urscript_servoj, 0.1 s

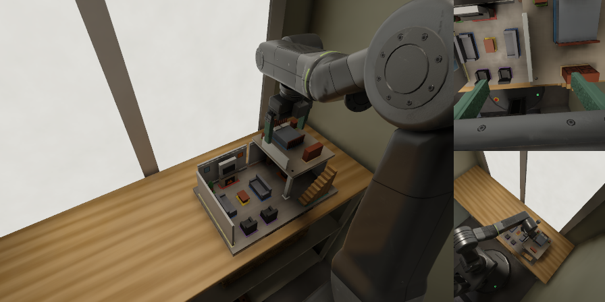R joints 18 24 80 1 76 -15, 485 -206 279, 0 1 -100, -5 -100 -1, 110. Torso joints 445. Base. Camera 123 221 731, 60 -38 -70, -55 -84 -2
servoj([0.3165, 0.4198, 1.3954, 0.0089, 1.3242, -0.2695])
rq_move(1)
set_torso([0.445])
set_base([0.000, 0.000, 0.0000])

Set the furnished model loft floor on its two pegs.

halt
